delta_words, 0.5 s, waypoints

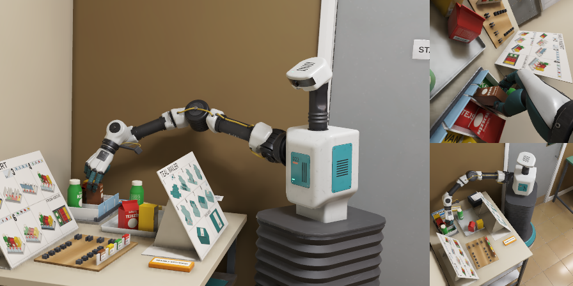R -420 491 2122, -32 92 21, -21 14 -97, 23, tips 14 28 124, 24 65 126, 6 66 125, -10 43 56, -22 41 51. Base. Camera 1470, 1 14 99, 100 -5 0

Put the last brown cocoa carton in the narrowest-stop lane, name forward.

R right 1 down 21 away 11 tipnear 7 tipleft 2 close 15t502518495i499490497m500492497r500500500l500500500 B500500500
